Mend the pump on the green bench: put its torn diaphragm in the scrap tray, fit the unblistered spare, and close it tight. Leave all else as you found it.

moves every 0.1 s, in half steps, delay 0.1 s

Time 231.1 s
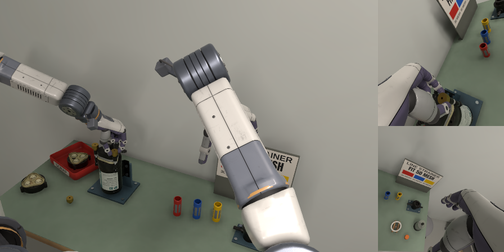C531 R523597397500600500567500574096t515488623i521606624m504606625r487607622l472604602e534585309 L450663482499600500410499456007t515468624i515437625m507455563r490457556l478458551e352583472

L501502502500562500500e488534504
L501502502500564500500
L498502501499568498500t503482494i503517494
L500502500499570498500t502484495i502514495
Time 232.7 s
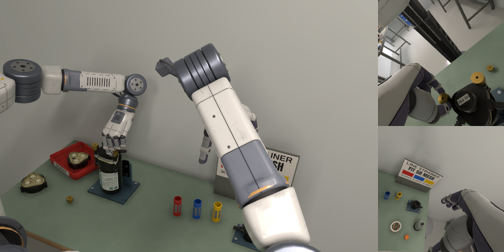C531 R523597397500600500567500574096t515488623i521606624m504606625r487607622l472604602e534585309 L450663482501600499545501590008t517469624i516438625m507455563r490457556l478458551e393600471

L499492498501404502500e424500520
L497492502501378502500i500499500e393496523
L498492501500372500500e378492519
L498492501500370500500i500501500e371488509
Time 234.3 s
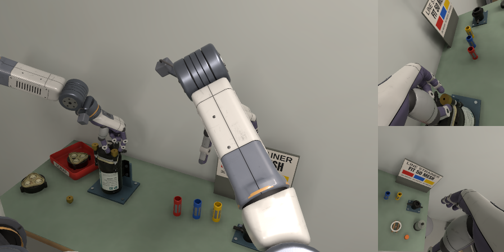C531 R523597397500600500567500574096t515488623i521606624m504606625r487607622l472604602e534584309 L450661482499600500406499466013t515473624i515433625m506457572r490461564l478461559e348588472

L503500500502412499500r500499501
L503500500500402500500r500500501
L503500500500390500500e586496510
L501500502500380500500
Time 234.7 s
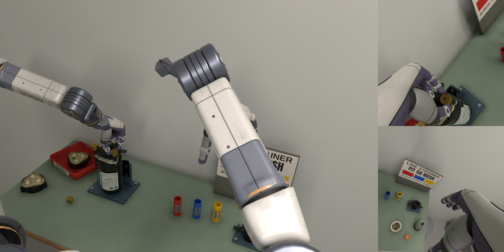C531 R523597397500600500567500574096t515488623i521606624m504606625r487607622l472604602e534584309 L450661482500600499439500421013t515473624i515433625m506457574r490460566l478461560e355590473

L501502502501372502500
L501504502500372503500e621508494
L500506500500372503500
L499506498500372503500e603508482
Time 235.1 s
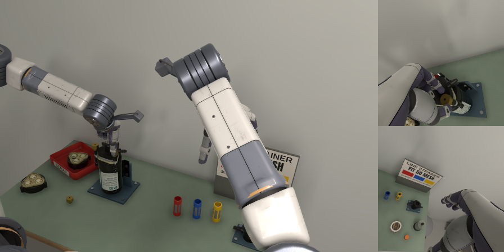C531 R523597397500600500567500574096t515488623i521606624m504606625r487607622l472604602e534585309 L450661482501600500517500402013t515473624i515433625m506457574r490460566l478461560e375591474

L498508497500372503500e600486475
L500506497500392503500t500498500i500502500e582470473
L502504499500438500500t501487497i502512497m500500499r500500499l500500499
L500502500t502474491i504525490m500500497r500500497l501500497
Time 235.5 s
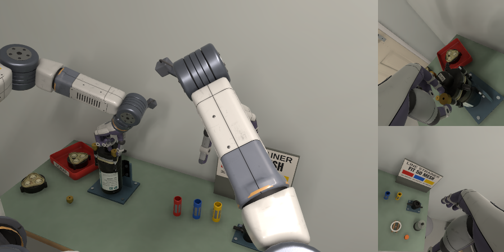C531 R523597397500600500567500574096t515488623i521606624m504606625r487607622l472604602e534585309 L450663482500600500584500446012t515472624i515434625m506457574r490460566l478461560e394589470

Lt504467485i506533484
Lm500500497r500500497l501499497
Lt504466484i506532484m500500497r500500497
Lt504468486i506530486m500500497r500500497l500500498
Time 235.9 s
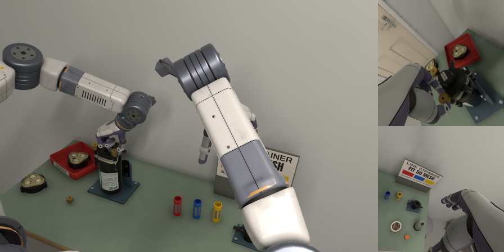C531 R523597397500600500567500574096t515488623i521606624m504606625r487607622l472604602e534585309 L450663482500600500589500454006t516468624i515438624m507457571r490460563l479461557e396589469

L500500500500504500500t503472488i505526488m500500497r500500497l500500498
L498500501500538500500t502476491i504523491m500500497r500500497l500500498e482482503
L498500501500584500500t502480493i504519493m500500497l500499498
L498500501500618500500t502482494i503517494m500500497r499499498l500499498e433466513
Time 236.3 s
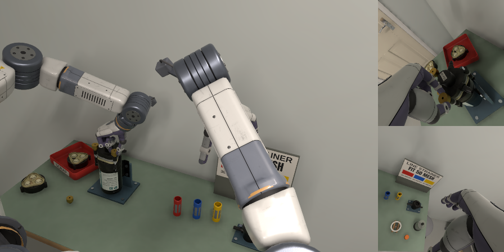C531 R523597397500600500567500574096t515488623i521606624m504606625r487607622l472604602e534585309 L450663482500600500585500447006t515468624i515438624m507457567r491460559l479460554e395588469

L500500500500626500500t501484495i502515495m500499498
L500500500500628500500m500499498r500499499l500499499e406476513
L500502500500626500500t502483494i503516494m500499499r500499499l500499499
L500500500500628500500t502482494e384492507
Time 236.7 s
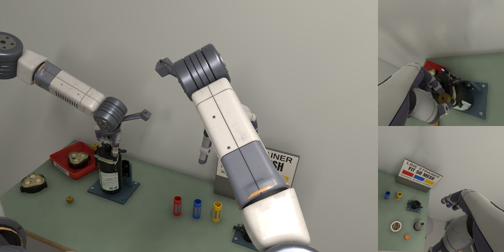C531 R523597397500600500567500574096t515488623i521606624m504606625r487607622l472604602e534585309 L450663482500600500520500402007t515469624i515438625m507456563r490459557l478459552e380582472

L500500500499626498500t502481493i503518493r500498499
L500500500499616498500t503477491i503522491e403502496
L500500500500602497500t503475490i504525490
L502502499499592498500t503475490e456480490
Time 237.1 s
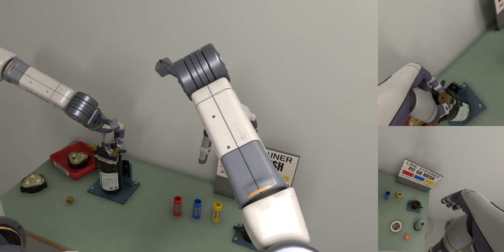C531 R523597397500600500567500574096t515488623i521606624m504606625r487607622l472604602e534585309 L450663482499600500440499420006t515468624i516437625m507455563r490457556l478458551e359582473

L500500500499578498500
L500500500499566498500t503477491i505524490
L500500500500560500500t503478492i504523491e490506500
L503500498500558500500t504479492i499522491e486532505
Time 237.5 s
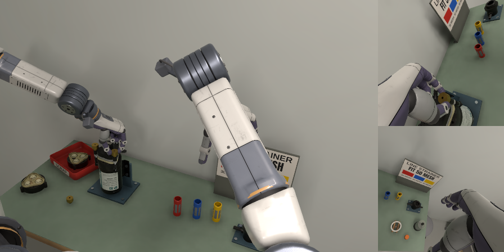C531 R523597397500600500567500574096t515488623i521606624m504606625r487607622l472604602e534585309 L450663482500600500407500463006t514467623i520438625m507455563r490457556l478458551e353579471

L504500502500560500500t509472488i497525488e481558508
L499500506499564498500t508473488i503524489
L499500506499568498500t505476491i503520492
L500500503500570500500t502481493i503516494
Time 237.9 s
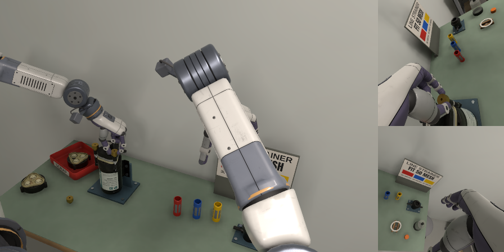C531 R523597397500600500567500574096t515488623i521606624m504606625r487607622l472604602e534585309 L450663481500600500400500503006t517468624i516439624m507455563r490457556l478458551e350588472

L501500502500584500500t499484495i503515495
L501500502500598500500t497485495i502514495e565536512
L501500502500612500500t497486495i502513495
L501500502500622500500i502513496
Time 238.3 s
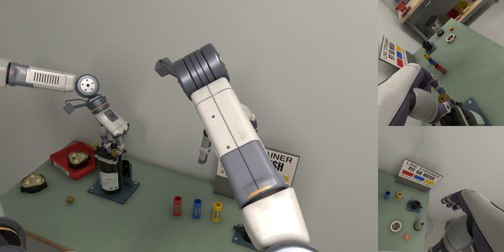C531 R523596397500600500567500574096t515488623i521606624m504606625r487607622l472604602e534585309 L450663482500600500416500554006t519468624i516438625m507455563r490457556l478458551e357596474

L501500502498626501500t497485495i503515495e622520498
L503500500500630503500t498479492i504520492
L502500499500628503500t498478492i504523491e628502482
L502500499500628503500
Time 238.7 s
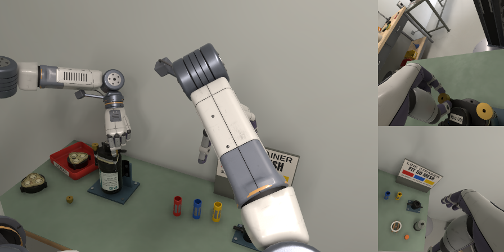C531 R523597397500600500567500574096t515488623i521606624m504606625r487607622l472604602e534584309 L450663482501600500484500599006t518467623i517438625m507455563r490457556l478458551e378600474

L502498499500598503500t499489497i499511497
L502498496t503500500i498499500
Re500500500 L500496497501484502500t502502500i498497500e494494502
L500494497501426502500i499498500
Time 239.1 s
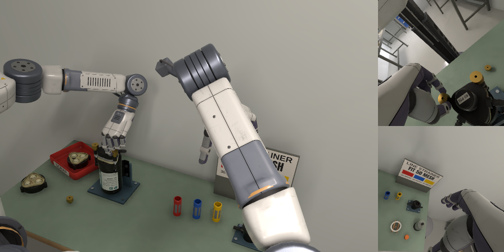C531 R523597397500600500567500574096t515488623i521606624m504606625r487607622l472604602e534585309 L450663482501600500546500589007t517469624i518438625m507455563r490457556l478458551e393600471

L499492498500388503500e410496523
Re500498500 L497492500498374501500e386494520
L497492500500370500500t501498499e376490516
L497494500500372500500t501497499e373484505
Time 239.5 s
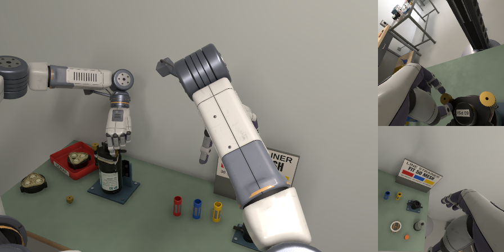C531 R523597397500600500567500574096t515488623i521606624m504606625r487607622l472604602e534584309 L451662482500600500485500599011t518471624i517436625m507455563r490457556l478458551e379599474

L499494498500376500500
L500498500499382498500
L502498499499392498500t500500501e423468489
L499500498499410498500
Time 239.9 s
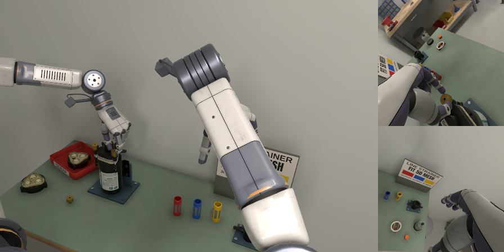C531 R523597397500600500567500574096t515488623i521606624m504606625r487607622l472604602e534585309 L450661482499600500416499555009t518469623i517436625m507455563r490457556l478458551e357595474

L500498497502426499500
L500500500502432499500e486452491
L503500500500434500500t499501500i499500500m500500502r500501501l500501501e495460494
L500500500500436500500t499502500i499499500m500501504r500500503l501502502e495484496
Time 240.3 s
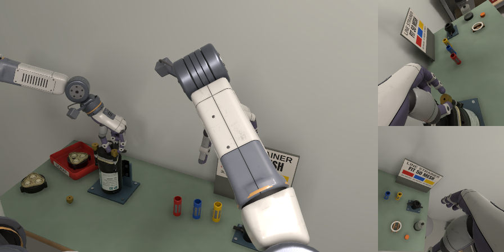C531 R523597397500600500567500574096t515488623i521606624m504606625r487607622l472604602e534585309 L450661482500600500400500503009t518469624i517436625m507455563r490457556l478458551e350587472

L500500500500436500500t498502500i499499500m500501506r500501504l501502503e496514501
L500500500500436500500t498502500i499498500m500501507r500503504l501501505e498534504
L501500502500428500500t498502500r500502506e507536507
L500500503500416500500m500501503l500501503
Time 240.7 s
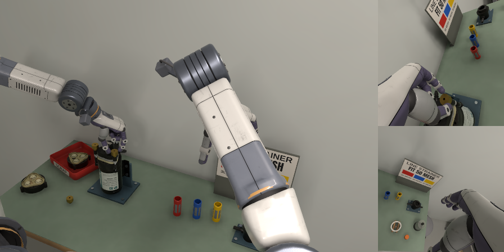C531 R523597397500600500567500574096t515488623i521606624m504606625r487607622l472604602e534585309 L450661482499600500408499461011t516471624i516434625m507457569r490459560l479461555e349588472

L501498502502406499500m499500502r500499503l500500502
L503500500502392499500m499500502r500500502l500500502e577500511
L503500500500380500500m500499502
L501502502501374502500e618496504
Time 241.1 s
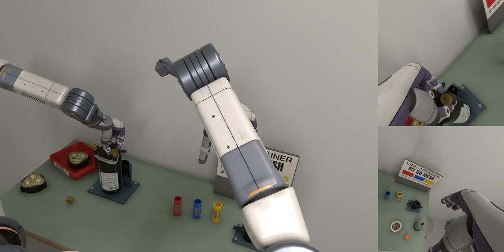C531 R523597397500600500567500574096t515488623i521606624m504606625r487607622l472604602e534585309 L450661482500600500448500415013t515473624i516433625m506457573r491460565l479461558e357591474

L501504502500374503500
L500506500500372503500
L499506498500372503500e606514486
L499508498500372503500e604486477
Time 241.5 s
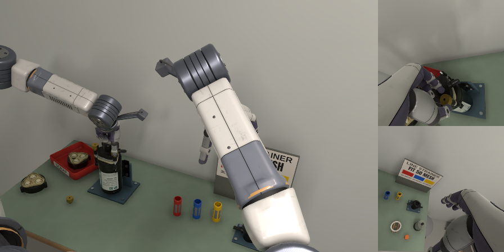C531 R523597397500600500567500574096t515488623i521606624m504606625r487607622l472604602e534585309 L450662482501600500529500404013t515473624i516433625m507456574r491460566l479461559e378593474

L499506498500378503500t500496500i500504500e593468472
L500504500501416502500e561474478
L500502500i500503499
Lt501487496i502513495m500500498r499499498l500500499
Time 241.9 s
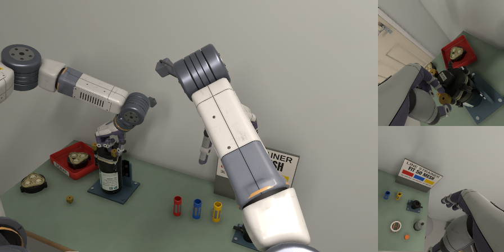C531 R523597397500600500567500574096t515488623i521606624m504606625r487607622l472604602e534585309 L450663482500600500588500452010t515471624i516436626m507456574r491460566l479461559e395590469

Lt503475491i504524490m500500497r500500497l500500497
Lt504467485i505530486m500500497r500500497l501500497
Lt504465484i505531485m500500497r500500497
Lm500500497r500500497l501499498
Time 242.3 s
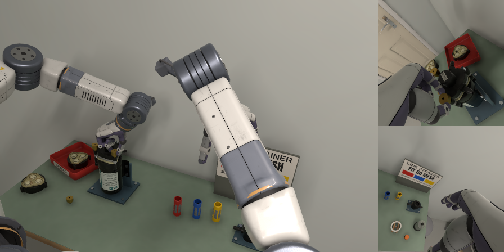C531 R523597397500600500567500574096t515488623i521606624m504606625r487607622l472604602e534585309 L450663482500600501589500454007t515469624i517439624m507456572r490460563l479461557e396589469

L500500500499522498500t503472489i503526489m500500497r500500497l501499498
L498500501499568498500t503480493i502518493m500500497r500500497l500500498
L498500501500606500500t502489497i499510497m500500497r500499497l500500498e441470513
L500500500500624500500t503490497i498509497m500500497l500500498
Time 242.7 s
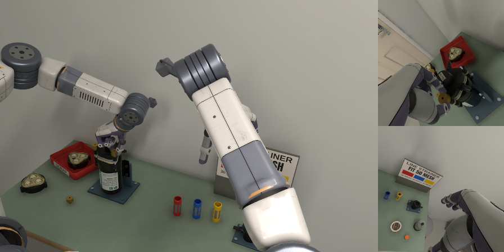C531 R523597397500600500567500574096t515488623i521606624m504606625r487607622l472604602e534585309 L450663482500600500579500439006t514468624i518438625m507456568r490460560l479460554e393588470

L500500500500626500500t502487496i501510497m500500497r500499498l500499498e413472513
L500500500500626500500t501486496i502512497m500500497
L500500500500628500500t501485495i503514495m500499498r499499499l500499499e390488508
L500502500500628500500t501482494i503517494l500499499
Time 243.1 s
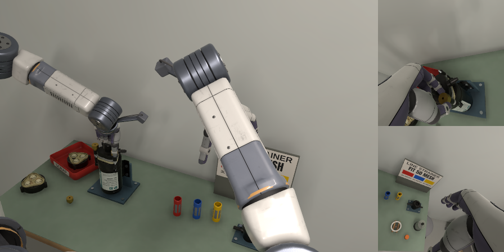C531 R523597397500600500567500574096t515488623i521606624m504606625r487607622l472604602e534585309 L450663482500600500507500400007t516469624i515437625m507456564r491459557l479459552e377583473

L500502500499622498500t501480493i503519493r499499499e394502497
L502500499499606498500t501477492i503521492r500498499
L502502499499596498500t501477491i503522491e444488491
L502502499499584498500i504522491
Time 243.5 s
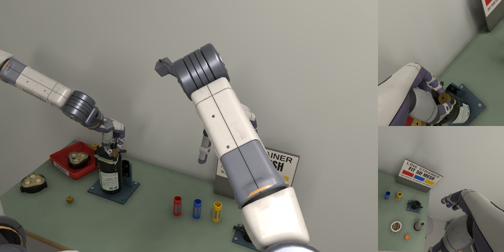C531 R523596397500600500567500574096t515488623i521606624m504606625r487607622l472604602e534585309 L450663482499600500432500426007t517468624i515438625m507455563r490458556l478458551e357583472

L502500499499572498500t501479492i504521492
L502500499500562500500
L502500499500558500500t501480493i503520493e488516501
L502500499500560500500t502481493i503519493e485548506
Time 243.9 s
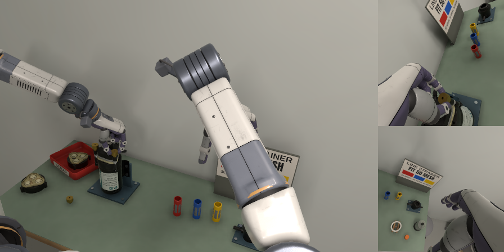C531 R523597397500600500567500574096t515488623i521606624m504606625r487607622l472604602e534585309 L450663482500600500405500469007t515468624i516438625m507455563r490457556l478458551e352580471

L500500500500566500500i503518493
L500500500499570498500t502483494i503516494
L502500499499572498500
L500500497500582500500t501482494i502518494
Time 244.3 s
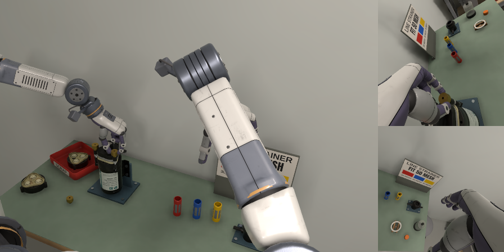C531 R523597397500600500567500574096t515488623i521606624m504606625r487607622l472604602e534585309 L450663482500600500401500511007t516468624i516438625m507455563r490457556l478458551e350590473

L500502497500596500500t501480493i503519493
L500502497500610500500t501479493e584530511
L500502497500620500500t501480493i503519493
L500500497500626500500t502481493e620514500
